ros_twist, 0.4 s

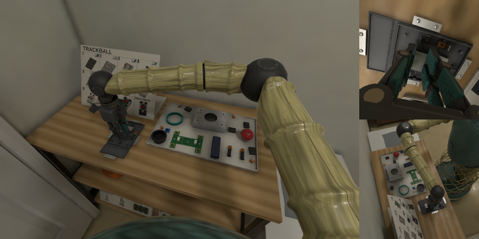R 505 398 846, 1 1 -100, 100 -1 1, 21. Base. Camera 128 23 1374, 68 20 -70, 29 -96 0

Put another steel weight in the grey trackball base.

twist: {linear: {x: -0.005, y: -0.003, z: -0.017}, angular: {x: 0.00, y: 0.01, z: 0.00}}
gripper: {position: 0.013}
cmd_vel: {linear: {x: 0.000, y: 0.000}, angular: {z: 0.000}}
